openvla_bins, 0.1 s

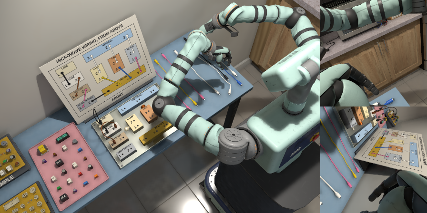R 190 -337 1392, -12 -6 99, -93 37 -9, 11, tips 13 23 105, 13 56 105, 6 36 62. L 283 -178 1308, 31 72 62, -81 54 -23, 11, tips 12 -23 104, 13 -56 106, 5 -37 62. Base. Camera 1289, -6 -47 -88

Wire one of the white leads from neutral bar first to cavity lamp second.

128 128 128 128 128 128 36 128 128 128 128 128 128 128 128 128 128 128 128 128 128 128 36 128 128 128 128 128 128 128 128 128 127 137 128
